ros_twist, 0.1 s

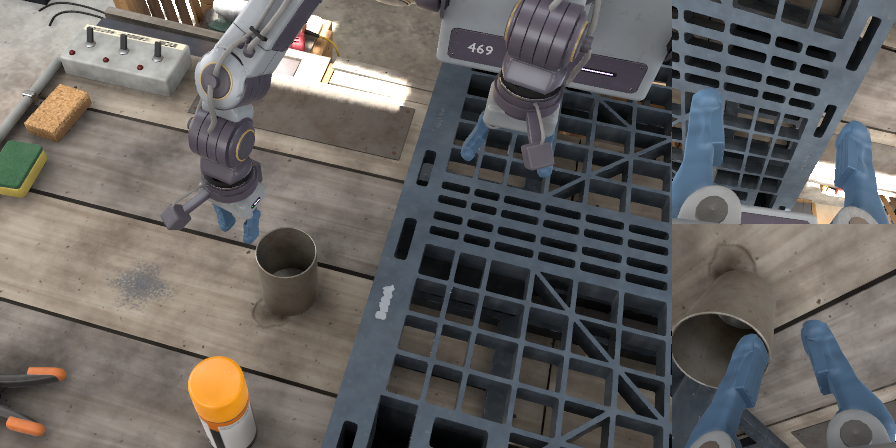R 384 -346 151, 1 0 -100, -26 -97 0, 23. L 311 -25 321, 0 0 -100, 0 -100 0, 72. Base. Camera 877 -64 926, -56 -16 -81, -29 96 0

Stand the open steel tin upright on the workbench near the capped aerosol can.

right_twist: {linear: {x: -0.089, y: 0.064, z: -0.011}, angular: {x: 0.00, y: 0.00, z: 0.00}}
right_gripper: {position: 0.044}
left_twist: {linear: {x: 0.000, y: 0.000, z: 0.000}, angular: {x: 0.00, y: 0.00, z: 0.00}}
left_gripper: {position: 0.072}
cmd_vel: {linear: {x: 0.000, y: 0.000}, angular: {z: 0.00}}
